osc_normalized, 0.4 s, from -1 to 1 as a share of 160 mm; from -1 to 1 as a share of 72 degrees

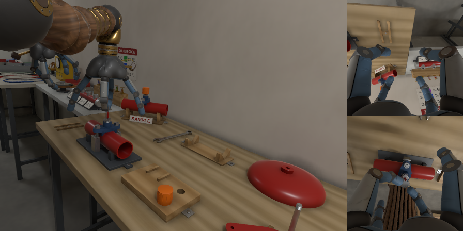R 532 45 1034, -1 0 -100, -59 -81 0, 22, tips 0 -21 162, 115 0 177, 0 20 162, -116 0 177. L 500 405 1087, 39 15 -91, -70 69 -19, 110, tips 0 65 179, 64 0 179, 0 -65 179, -65 0 178. Base. Camera 199 -593 1238, 69 67 -29, 71 -69 9

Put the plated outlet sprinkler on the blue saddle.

[-0.003, 0.001, 0.001, -0.003, -0.006, -0.092, 0.93, 0.000, 0.000, 0.000, 0.000, 0.000, 0.000, 0.000, 0.000, 0.000, 0.000, 0.000, 0.000, -0.001, 0.002, 0.000, 0.000, 0.000, 0.000, -0.13, 0.000, 0.000, 0.000, 0.000, 0.000, 0.000, 0.000, 0.000, 0.000, 0.000, 0.000, 0.000, 0.000, 0.000, 0.000]
